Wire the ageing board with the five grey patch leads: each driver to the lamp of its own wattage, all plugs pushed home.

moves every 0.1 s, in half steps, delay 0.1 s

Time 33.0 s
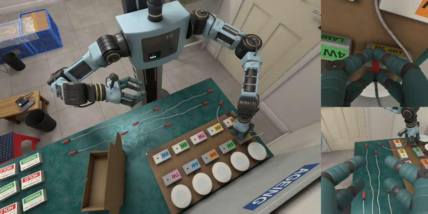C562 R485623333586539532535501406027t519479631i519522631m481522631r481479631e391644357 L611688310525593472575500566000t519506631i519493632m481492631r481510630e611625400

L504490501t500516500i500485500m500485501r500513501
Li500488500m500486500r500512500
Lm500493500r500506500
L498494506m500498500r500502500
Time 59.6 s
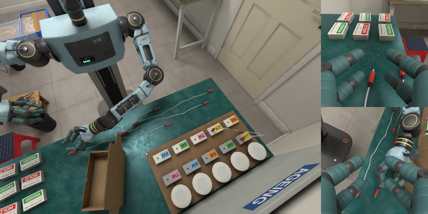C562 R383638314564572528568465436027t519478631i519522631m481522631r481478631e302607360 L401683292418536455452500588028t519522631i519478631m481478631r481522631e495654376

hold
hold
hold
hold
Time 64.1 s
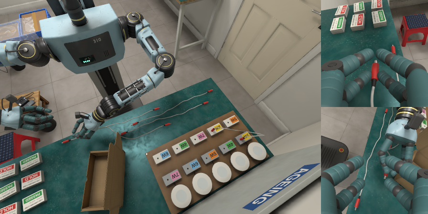C562 R391647311572563529557470423027t519478631i519522631m481522631r481478631e303609355 L418668308428557461466520592002t519509631i519491631m481489632r481511632e516627378

R538532490516516494500 L634452555495528459500r500487494e569452566
R538532490516516494500 L638458548495528459500
R541530488516516494500 L642464541495528459500m500513495r500486494
R541528488517516492500 L646468536495528459500
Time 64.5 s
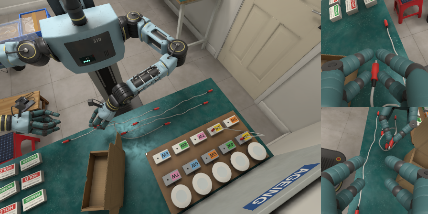C562 R396651309577558528550475417027t519478631i519522631m481522631r481478631e304612351 L437662314436569467483529594002t519509631i519491631m481489632r481511631e527620389

R542526489517514492500 L647474530493528459500
R543524487515516492500 L648478526493526459500m500514495r500485494e531474554
R543520487515516492500 L650484520493526459500m500514494r500485493e526472551
R543518487515516492500 L653488517495526457500r500484493
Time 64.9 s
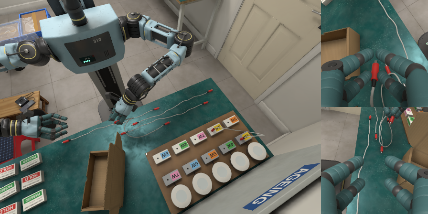C562 R403656307581552527542481411027t519478631i519522631m481522631r481478631e306615346 L461658319448580472503535594002t519509631i519491631m481489632r481511632e533616399

R538514490514514494500 L652494514495526457500m500515494
R529510491512510495500 L653496511495526457500m500515494
R520504495 L652500506493526459500m500515493r500483493
R511502499502504499500 L652506504493526459500e509488527
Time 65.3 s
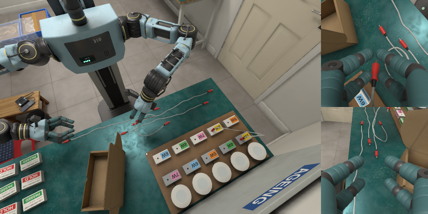C562 R409658305585546525535487407027t519478631i519522631m481522631r481478631e307619343 L485657320463589475524535590002t519509631i519491631m481489632r481511632e535614405

L651510502493526459500m500516493r500482492
L652514498493526457500
L649520493493526457500
R499498502 L650528489493526457500m500516492r500481491
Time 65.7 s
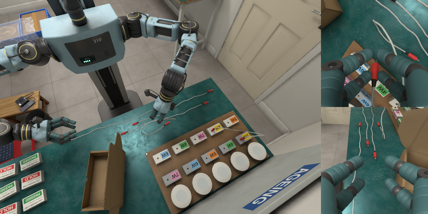C562 R410658304585546524534487407027t519478631i519522631m481522631r481478631e307619343 L509659319480595474544532584002t519509631i519491631m481489632r481511632e537613408

L647536486493526457500m500517492
L644544481493524457500
L635554477493524459500r500480491e497514489
L624564472493524459500e495516482
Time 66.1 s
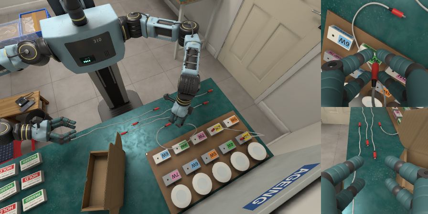C562 R410658304585546524533487407027t519478631i519522631m481522631r481478631e307619343 L532665316498596472561524576002t519509631i519491631m481489632r481511632e537615408

L600566469494522463500m500518491r500480490e492520475
L569560473495518472500r500479490e492520477
L540544482495512480500
L519526491497506489500r500479489
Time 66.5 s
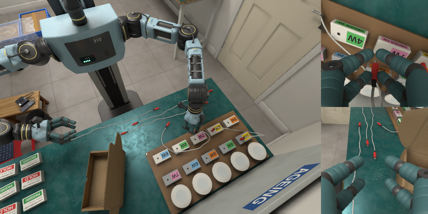C562 R410658304585546524533487407027t519478631i519522631m481522631r481478631e307619343 L548675311511594468573514567002t519509631i519491631m481489632r481511632e536618405

Lm500519491
L502504501r500478489
hold
Lm500519491
